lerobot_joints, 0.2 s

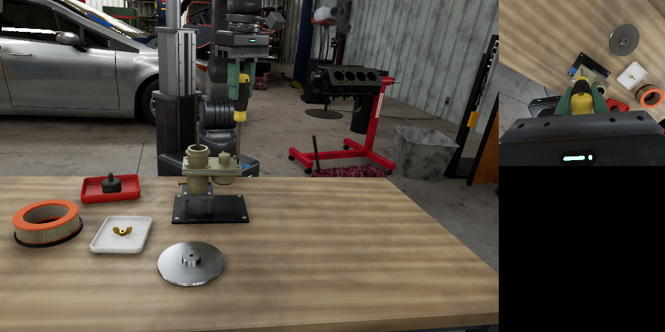R joints 32 17 73 0 90 -28, 394 -286 300, 0 1 -100, -7 -100 -1, 32. Torso joints 385. Base. Camera 863 -846 439, -56 73 -39, 77 63 7
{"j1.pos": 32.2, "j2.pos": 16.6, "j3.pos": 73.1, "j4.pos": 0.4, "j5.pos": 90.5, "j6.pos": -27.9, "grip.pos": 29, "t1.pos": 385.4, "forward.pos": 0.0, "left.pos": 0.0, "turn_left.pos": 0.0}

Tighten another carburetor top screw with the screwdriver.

{"j1.pos": 32.2, "j2.pos": 16.8, "j3.pos": 72.7, "j4.pos": 0.3, "j5.pos": 90.8, "j6.pos": -56.9, "grip.pos": 20, "t1.pos": 385.4, "forward.pos": 0.1, "left.pos": 0.1, "turn_left.pos": 0.0}
